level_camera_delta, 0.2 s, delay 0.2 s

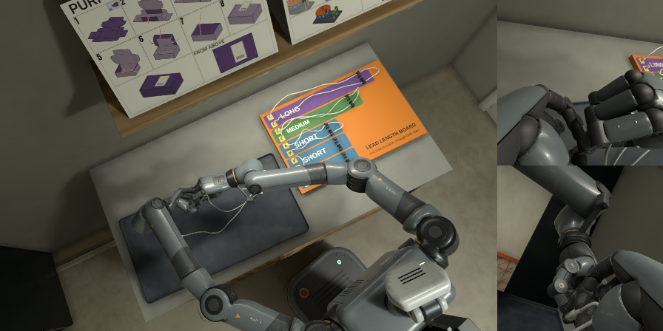R -247 1355 282, -60 73 -32, -76 -65 -4, 0, tips 15 38 107, 25 53 109, 6 45 64, -14 42 57. L -244 1365 276, 85 51 -7, 24 -50 -83, 5, tips 16 -31 107, 25 -59 109, 6 -45 64, -14 -42 56. Base. Camera 1508, -5 96 29, 100 5 0

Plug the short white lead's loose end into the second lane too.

R500500500t505517491i499485489m500500500r500501500 L500500500500500500508t501504500i500493500m500501510r500502509 B500500500
